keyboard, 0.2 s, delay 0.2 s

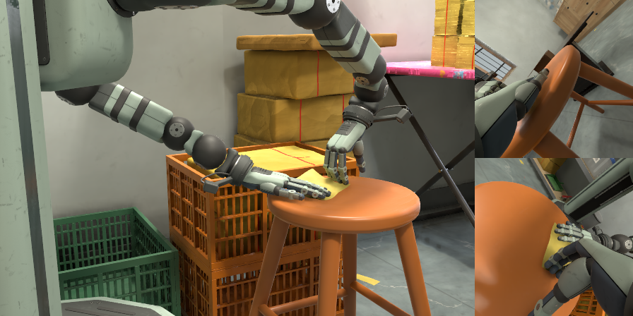R 222 284 1057, 4 100 3, -77 5 -64, 57, tips 5 -22 97, 18 48 105, 3 48 105, -11 48 102. L 92 341 981, 38 92 -8, -90 39 19, 25, tips 47 -88 62, 23 -121 81, 4 -129 85, -15 -122 81. Camera 748, 0 22 98, 100 2 0

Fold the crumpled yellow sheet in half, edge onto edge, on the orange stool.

R> d1 f1 s1 x1 L> x3 index 0 1 1
